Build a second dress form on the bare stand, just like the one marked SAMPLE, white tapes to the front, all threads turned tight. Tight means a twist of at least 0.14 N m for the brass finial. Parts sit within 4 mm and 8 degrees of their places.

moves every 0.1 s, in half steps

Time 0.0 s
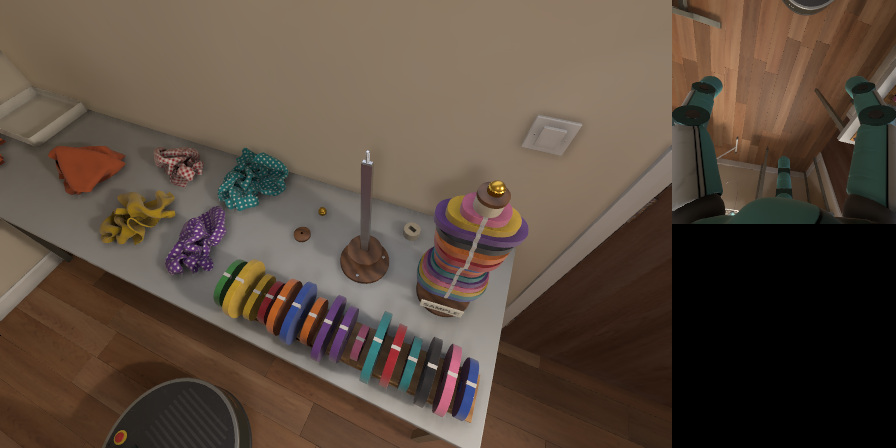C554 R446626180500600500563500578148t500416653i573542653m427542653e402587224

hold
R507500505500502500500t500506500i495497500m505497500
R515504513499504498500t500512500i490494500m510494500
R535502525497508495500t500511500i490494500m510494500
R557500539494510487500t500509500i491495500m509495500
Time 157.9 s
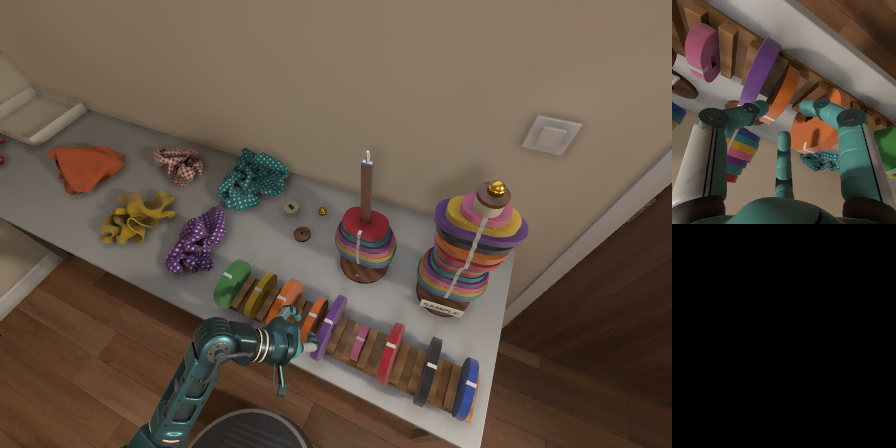C554 R463689307521586546410499544043t500470652i526515652m475515652e399663238

R500504500497500499500
hold
hold
hold
R501504502t500502500i498499500m501499500
R502508504t500507498i492496498m507496498
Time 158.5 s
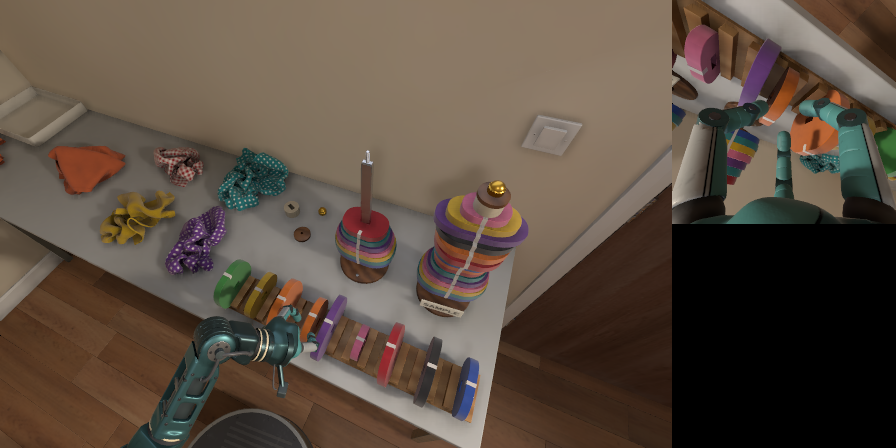C554 R463690307521587545410500544042t500470653i526515652m475515652e399663238

R503518510t500502499i498499499m502499499
R504524513t500499500i500500501m500500501
R504528513t500497501i503502501
R504526512m498501501
R500520509
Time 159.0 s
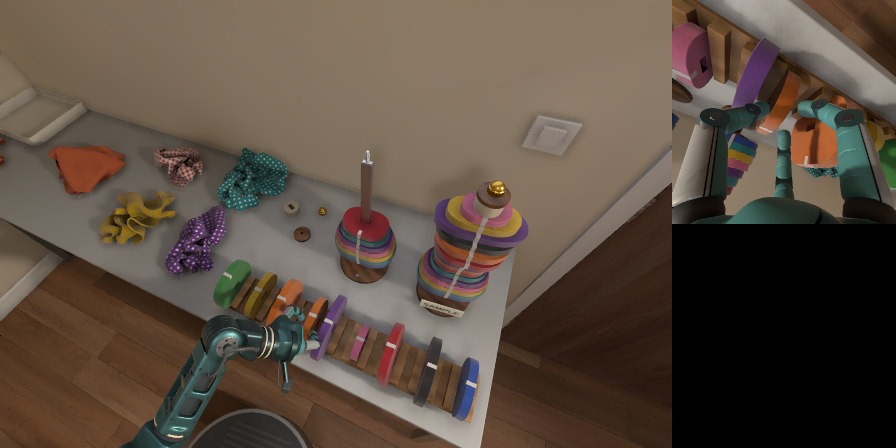C554 R464696310521587545410500544039t500472652i524514652m476514653e400663239

R499514507501500502500
hold
hold
hold
Rt500504500i496498500m504498500
hold
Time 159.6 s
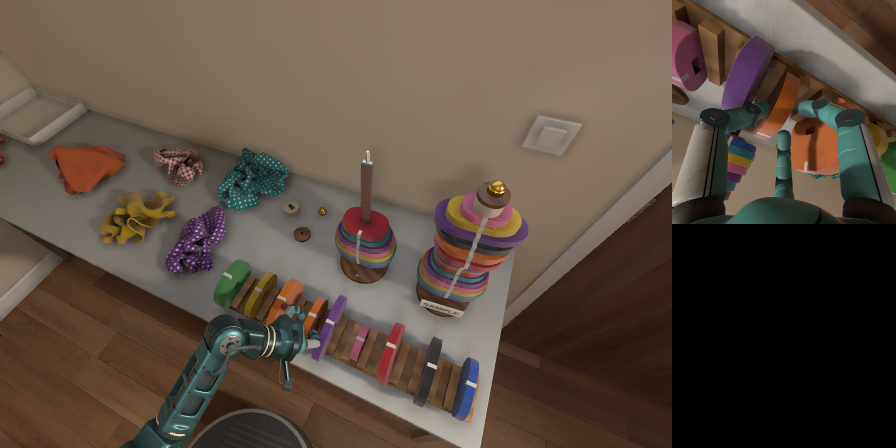C554 R464697310521587545410499544039t500472652i524514652m476514652e400663239

Rt500504500i496498500m504498500
Rt500504500i496498500m504498500
Rt500504500i496498500m504498500
Rt500499500i496498500m505497500
Ri496498500m505497500
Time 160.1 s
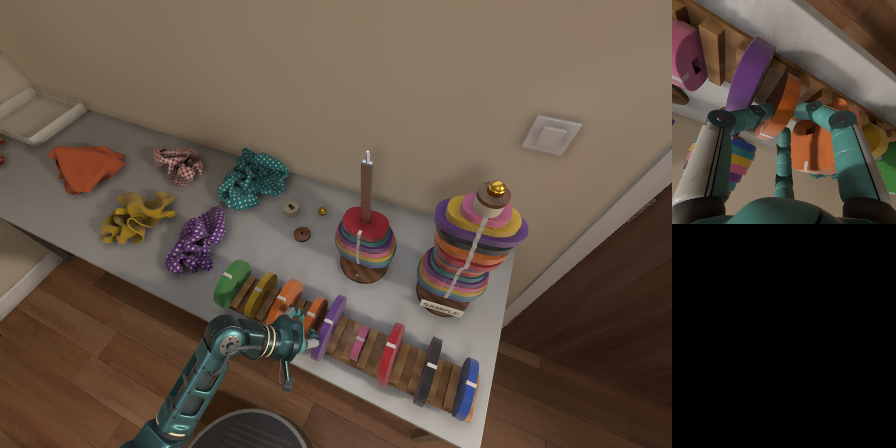C554 R464697310521587545410499544028t500477653i518511652m481511653e400663239

Ri496498500m506497499
Ri496498500m506497499
Ri496497500m506497499
Ri495497500
Ri495497500m505497500
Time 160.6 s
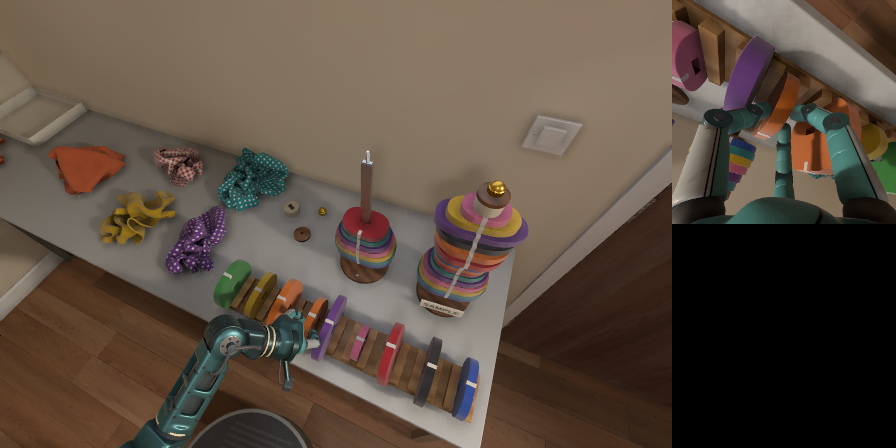C554 R464697310521587545410499544021t500474653i513508653m487508653e400663239

Ri499500500m505497500
Ri500500499m506497499
Rm507496499
Rm507496499
Rt500505498i495497498m506496496
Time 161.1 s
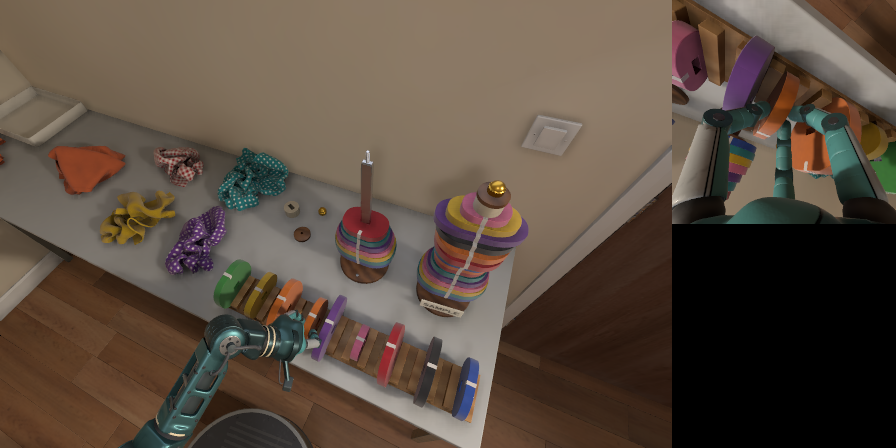C554 R464697310521587545410499544018t500473653i512507652m490506654e400663239

Rt500511496i488493494m513493491
Rt500516493i482490489m519489486
Rt500517493i484491490m519489486
R500496500i487492491
R500488500
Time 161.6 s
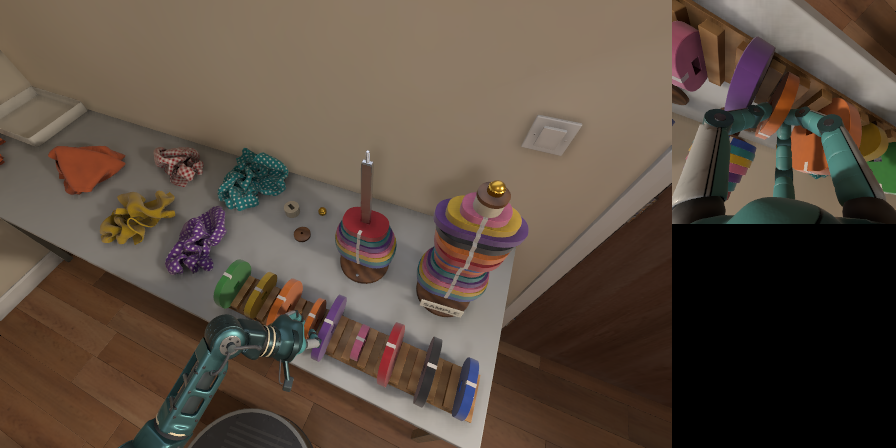C554 R464697310521587545410499544009t500476652i506504650m494504652e400663239

R501474502
R501456502502500499500
R504438505505504502500
R508424507513508503500
R512412512521512506500
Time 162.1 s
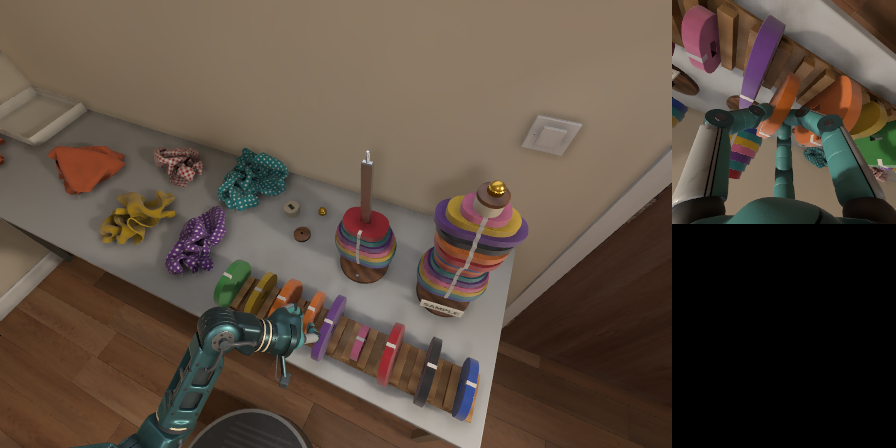C554 R465687311521586547411497545009t500477652i506504650m494504652e403663243

R515404517528516506500
R517404521531518509500
R518410527533520508500
R518420531535520507500
R519434538534520506500
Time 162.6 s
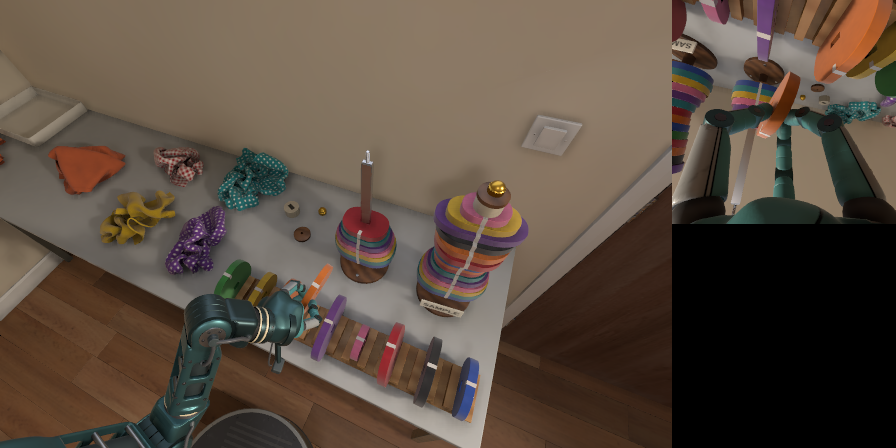C554 R469663317525573564419479555009t500477652i506504650m494504652e410661252

R520444541534522506500
R519446544534522506500
R519448542535520507500
R518448540535520507500
R518448536535520507500
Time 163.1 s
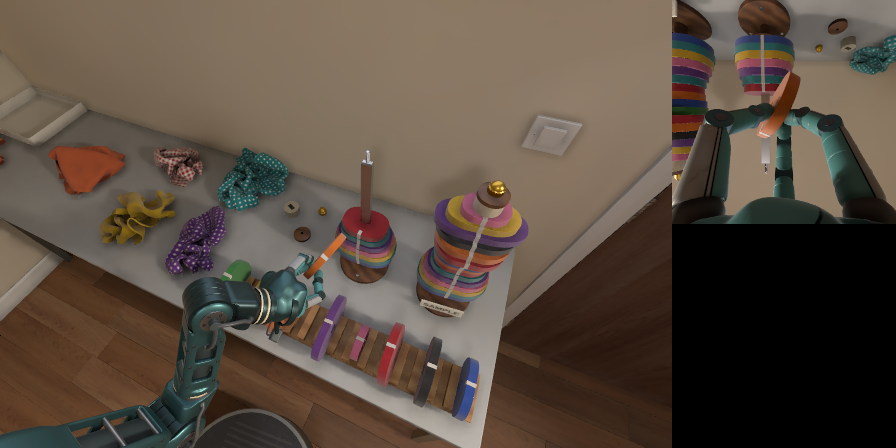C554 R474648328534553578432457559009t500477652i506504650m494504652e415658259

R517448534535520507500
R518446531533520508500i488494492m517489488
R517446530534520510500
R516446528534520510500
R517448525534520510500
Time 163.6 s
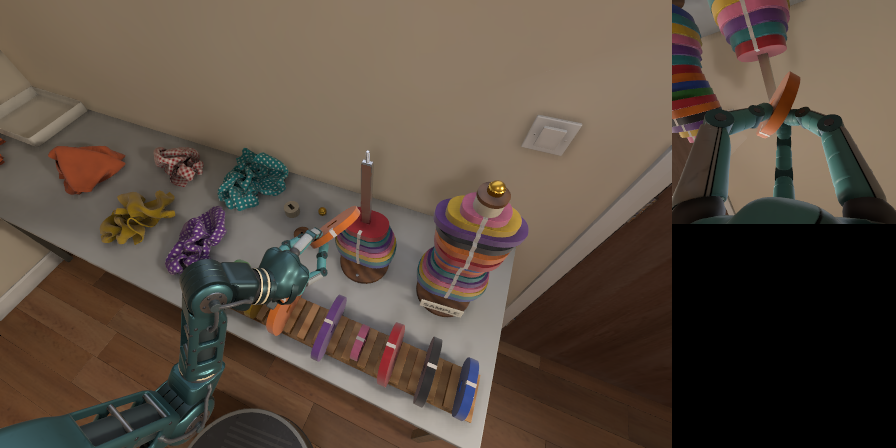C554 R480633337547529583448433553009t500477652i506504650m494504652e419655265

R515446522534520510500i488494493m517489488
R516446519535520512500i488494493m516489488
R515448517535518512500i488494493m516489488
R515450517533518513500i487494492m516489488
R514450515533518513500i487494492m516489488
